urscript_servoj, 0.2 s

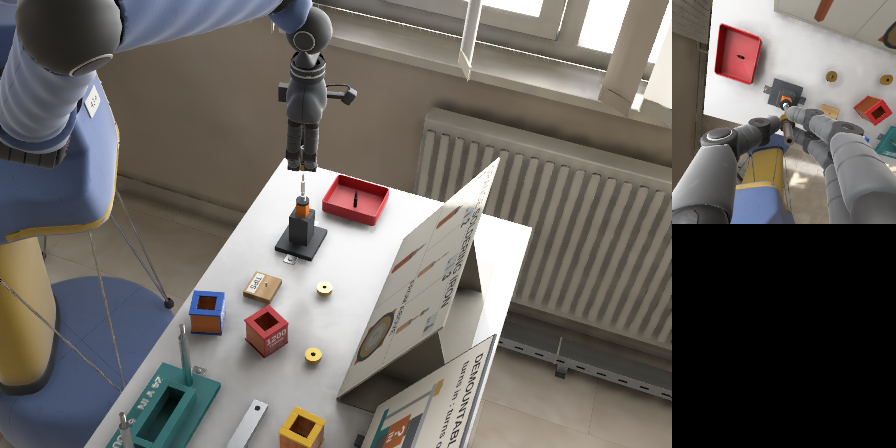R joints -18 139 37 127 -65 40 -95, 561 -301 218, 0 -1 -100, -25 -97 1, 7, tips 0 -15 176, 15 13 177, -15 16 178. Torso joints 492. Camera 409 -1487 1182, 13 71 -69, 99 -13 5
servoj([-0.3178, 2.4271, 0.6441, 2.2219, -1.1289, 0.6967, -1.6548])
rq_move(243)
set_thumb([0.000, -0.015, 0.176])
set_index([0.015, 0.013, 0.177])
set_middle([-0.015, 0.016, 0.178])
set_torso([0.492])

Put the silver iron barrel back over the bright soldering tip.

servoj([-0.3573, 2.4273, 0.6765, 2.2191, -1.1716, 0.6880, -1.6604])
rq_move(255)
set_thumb([0.000, -0.002, 0.170])
set_index([0.015, 0.004, 0.173])
set_middle([-0.015, 0.004, 0.173])
